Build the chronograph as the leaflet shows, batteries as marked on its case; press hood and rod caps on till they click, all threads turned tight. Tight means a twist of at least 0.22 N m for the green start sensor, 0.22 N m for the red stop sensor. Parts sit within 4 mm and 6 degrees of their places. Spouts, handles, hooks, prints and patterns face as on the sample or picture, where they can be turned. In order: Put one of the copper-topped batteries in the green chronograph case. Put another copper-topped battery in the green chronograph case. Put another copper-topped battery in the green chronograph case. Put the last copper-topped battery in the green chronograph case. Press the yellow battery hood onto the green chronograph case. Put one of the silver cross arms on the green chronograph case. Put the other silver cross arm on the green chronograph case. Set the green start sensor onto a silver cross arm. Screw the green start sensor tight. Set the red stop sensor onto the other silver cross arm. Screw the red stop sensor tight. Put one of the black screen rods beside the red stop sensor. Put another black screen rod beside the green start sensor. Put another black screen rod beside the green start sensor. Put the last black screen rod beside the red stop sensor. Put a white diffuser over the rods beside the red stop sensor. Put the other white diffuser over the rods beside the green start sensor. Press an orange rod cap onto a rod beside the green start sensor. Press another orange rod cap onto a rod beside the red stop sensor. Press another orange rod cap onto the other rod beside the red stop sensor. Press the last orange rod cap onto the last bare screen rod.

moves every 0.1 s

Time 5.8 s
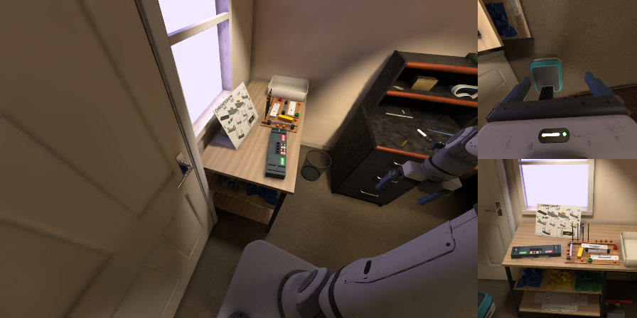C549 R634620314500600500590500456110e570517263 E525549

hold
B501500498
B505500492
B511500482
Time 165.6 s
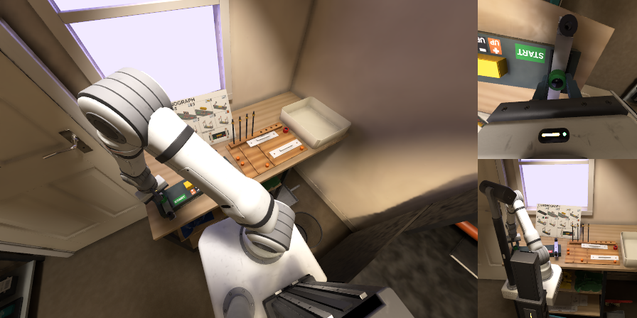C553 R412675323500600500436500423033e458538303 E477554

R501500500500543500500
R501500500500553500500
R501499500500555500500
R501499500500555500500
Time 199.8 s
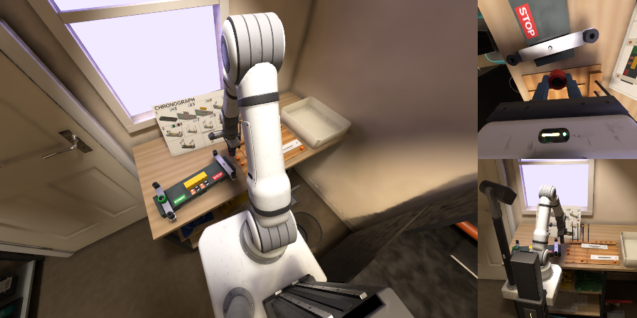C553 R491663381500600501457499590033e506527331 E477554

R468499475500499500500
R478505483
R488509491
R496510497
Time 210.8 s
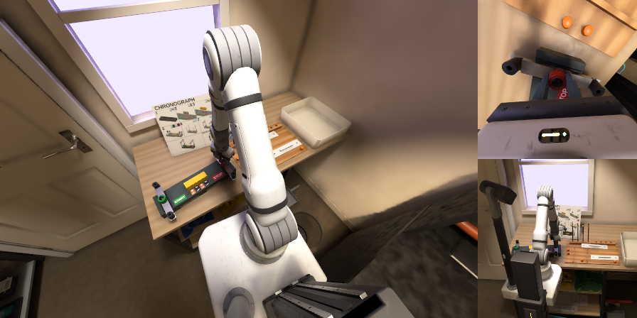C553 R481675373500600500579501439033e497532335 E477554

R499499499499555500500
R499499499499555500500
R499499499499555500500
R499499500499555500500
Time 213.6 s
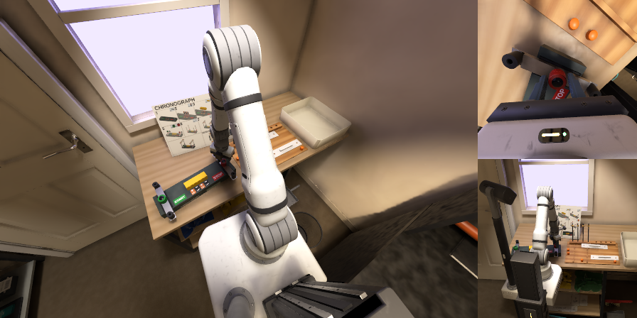C553 R481675373500600500595500468042e496532335 E477554

R500499500500445500500
R500499500500445500500
R500500500500445500500
R500500500500446500500
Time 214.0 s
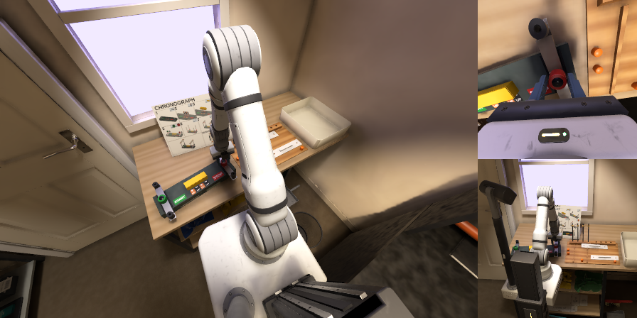C553 R481674373500600500592500539042e496532335 E477554

R500500500500446500500
R500500500500445500500
R500500500500445500500
R500500500500445500500
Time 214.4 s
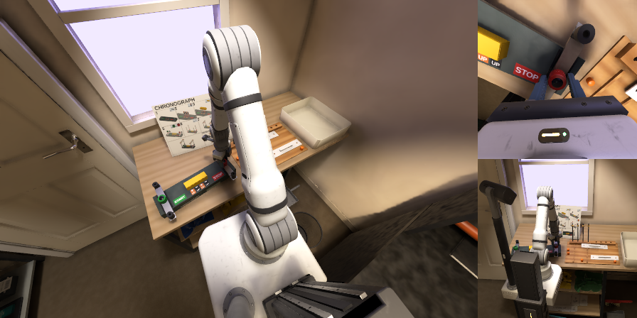C553 R481675373500600500526500597042e496533335 E477554

R501500499500446500500
R501500499500446500500
R500499500500445500500
R500499500500445500500
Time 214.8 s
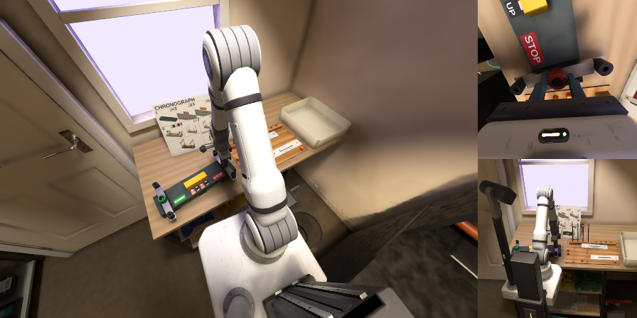C553 R481674373500600500447500585042e496532335 E477554

R500500500500446500500
R500500500500446500500
R500500500500445500500
R500500500500445501500
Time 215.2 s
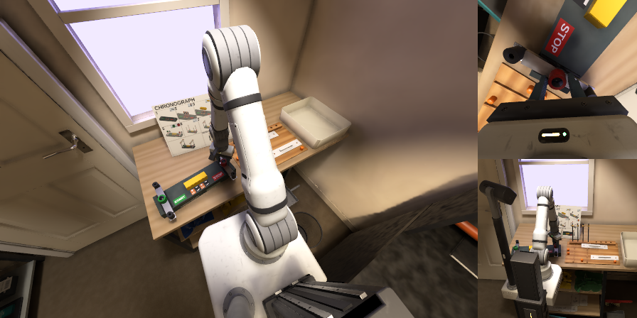C553 R481675373501600500405501530042e496532335 E477554

R500500500500457501500
R500500500500479500500
hold
hold
R500499500500501500460
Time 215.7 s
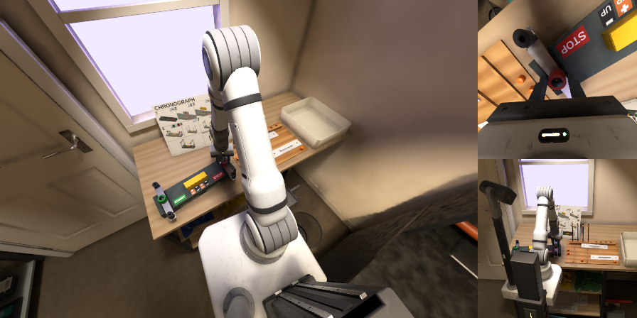C553 R481675373500600500400500491042e496533335 E477554

R500499500500500500460
R500500500500500500460
R500500500500500500461
hold
hold
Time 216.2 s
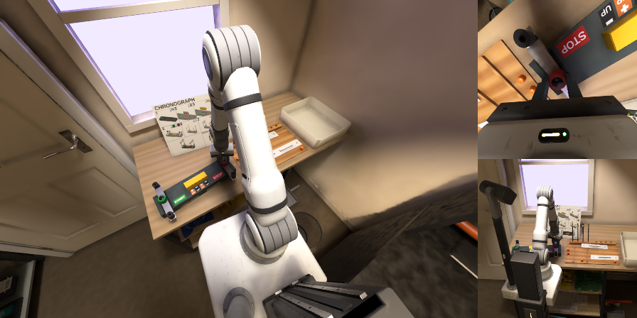C553 R481674373500600500400500491034e496532335 E477554

R500500500500512500500
R500500500500534500500
R500500500500549500500
R500500500500554500500
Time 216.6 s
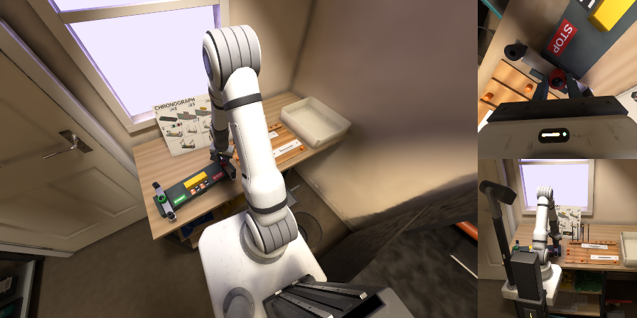C553 R481674373500600500403500524034e496532335 E477554

R500500500500555500500
R500500500500555500500
R500500500500555500500
R500500500500555499500
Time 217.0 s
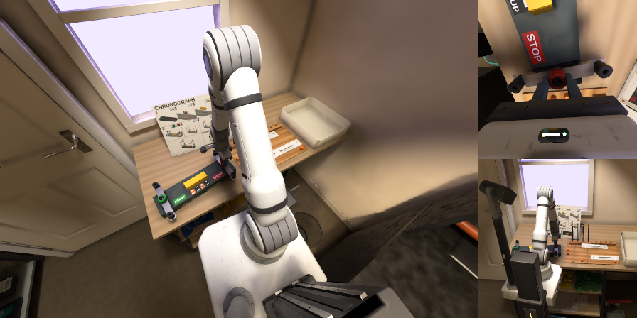C553 R481674373500600500460500592034e496532335 E477554

R500500500500554499500
R500500500500554500500
R500500500500555500500
R500500500500555500500
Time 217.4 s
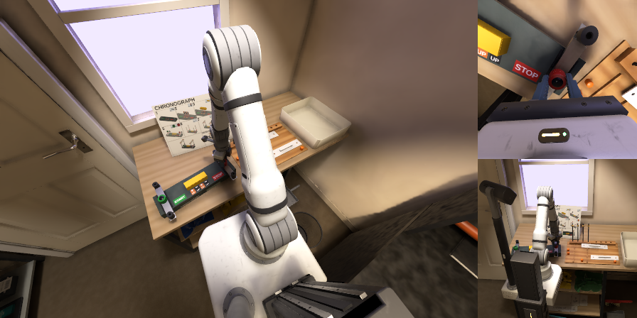C553 R481675373500600500539500592034e496532335 E477554

R500500500500555500500
R500500500500555500500
R500500500500555500500
R500500500500555500500
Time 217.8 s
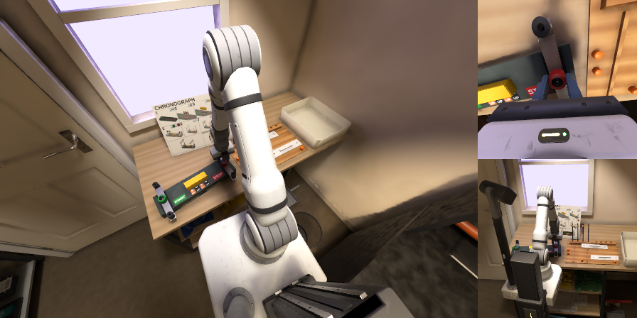C553 R481675373500600500590500544034e496532335 E477554

R500499500500554500500
R500499500500554500500
R500499500500555500500
R500499500500555500500
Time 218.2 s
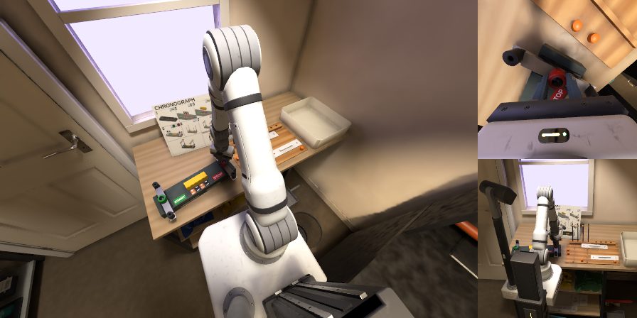C553 R481675373500600500594500465034e496532335 E477554

R500499500500555500500
R500499500500555500500
R500499500500555500500
R500499500500554500500
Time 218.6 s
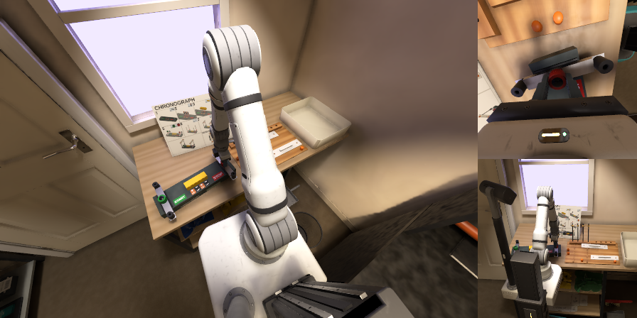C553 R481675373500600500529501404034e496532335 E477554

R500499500500554500500
R500499500500555500500
R500499500500555500500
R500499500500555500500
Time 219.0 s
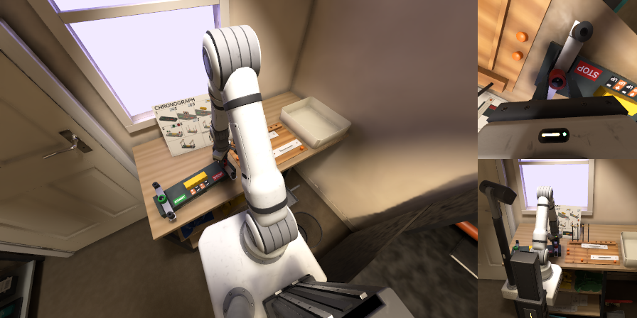C553 R481675373500600500460500408034e496532335 E477554

R500499500500543500500
R500499500500521500500
hold
hold
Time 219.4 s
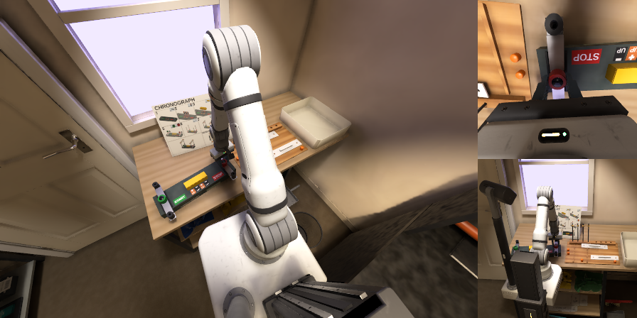C553 R481675373500600500421500438034e496532335 E477554

R500499500500500500510
R500499500500500500508
hold
hold
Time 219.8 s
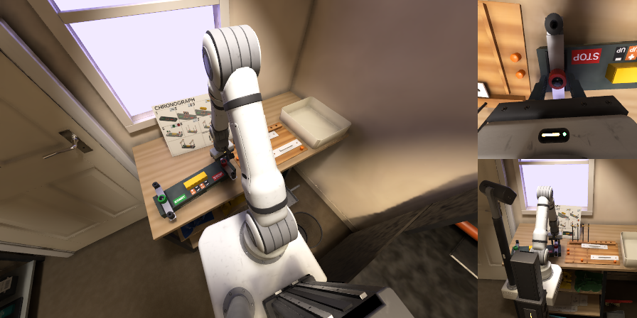C553 R481674373500600500421500438042e496532335 E477554

R500500499500496500500
R500500500500477500500
R500500500500457500500
R500500500499448500500
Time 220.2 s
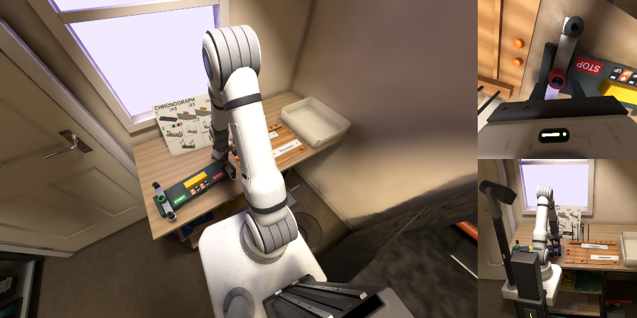C553 R481675373500600500454500411042e496532335 E477554

R500500499499446500500
R500500500500445500500
R500499500500445500500
R500499500500445500500
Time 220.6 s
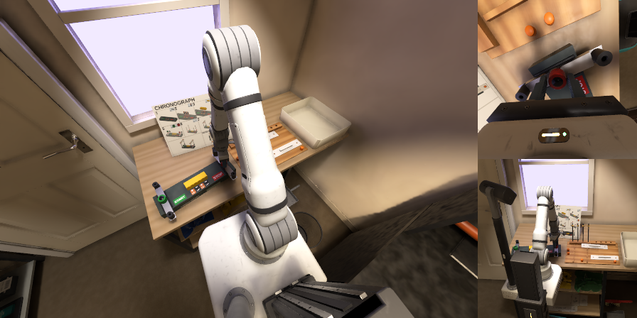C553 R481674373500600500533500406042e496532335 E477554

R500500500500446500500
R500500500500446500500
R500500500500445500500
R500500500499445500500
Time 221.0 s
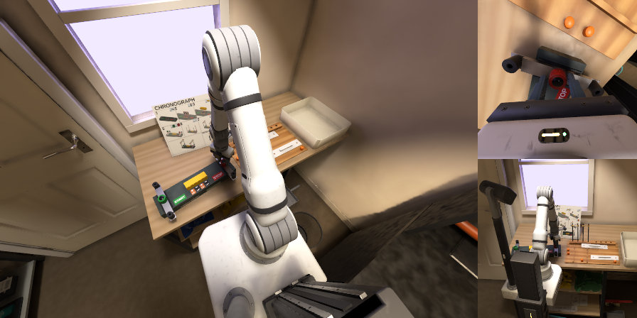C553 R481675373500600500591500459042e496532335 E477554

R500500499499445500500
R500500500500446500500
R501499500500446500500
R500499500500445500500
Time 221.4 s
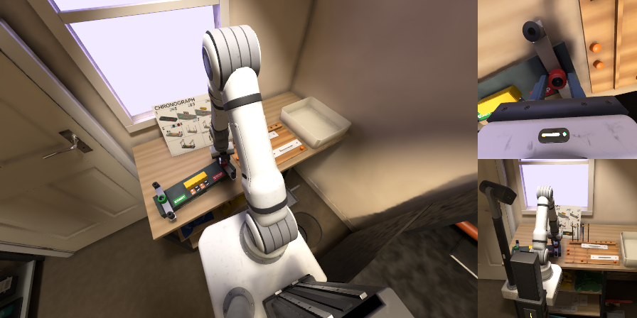C553 R481674373500600500596500529042e496532335 E477554

R500500500500445500500
R500500500500445500500
R500500500500446500500
R500500500500446500500
